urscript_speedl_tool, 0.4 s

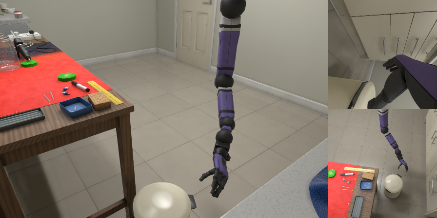R 188 753 716, -68 64 -36, 35 -15 -92, 93, tips 15 -10 122, 21 103 119, 4 105 123, -13 105 119, -28 102 98. Camera 1187, 0 47 88, 100 0 0

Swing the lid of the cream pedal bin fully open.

speedl(in_tool([0.054, -0.011, 0.046, 0.00, 0.00, 0.00]), a=5)
rq_move(0)
set_thumb([0.000, 0.000, 0.000])
set_index([0.000, 0.000, 0.000])
set_middle([0.000, 0.000, 0.000])
set_ring([0.000, 0.000, 0.000])
set_little([0.000, 0.000, 0.000])
